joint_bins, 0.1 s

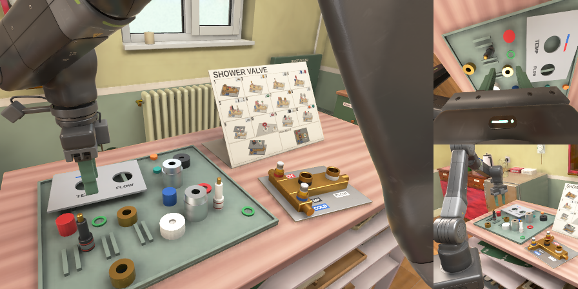R joints -64 47 69 0 64 -50, 373 493 128, 0 0 -100, 91 41 0, 44. Torso joints 491. Base. Camera -36 252 418, 89 1 -45, 3 -100 3

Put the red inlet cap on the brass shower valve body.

125 134 118 128 133 117 103 128 128 128 128
